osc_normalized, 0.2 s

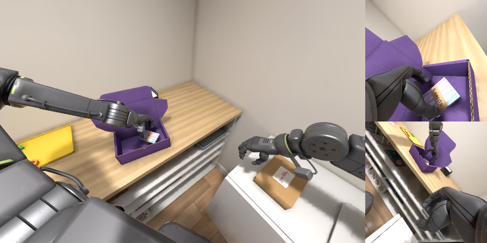R 419 -108 107, 0 0 -100, 29 96 0, 27, tips 13 20 104, 18 59 106, 3 59 106, -10 59 102, -23 61 91. L 422 325 79, 2 0 -100, -100 -3 -2, 59, tips 12 -1 104, 20 -72 105, 5 -72 105, -8 -36 47, -18 -35 43. Base. Camera 130 31 507, 67 26 -70, 37 -93 0

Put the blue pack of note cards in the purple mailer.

[-0.001, -0.003, 0.000, 0.000, 0.000, 0.000, 0.33, 0.000, 0.000, 0.000, 0.000, 0.000, 0.000, 0.000, 0.000, 0.000, 0.000, 0.000, 0.000, 0.000, 0.000, 0.000, -0.232, 0.182, 0.077, -0.032, 0.038, 0.194, -0.64, 0.000, 0.000, 0.000, 0.000, -0.014, 0.000, 0.000, -0.014, 0.000, 0.001, 0.015, 0.025, -0.002, 0.003, 0.016, 0.000, 0.000, 0.000]
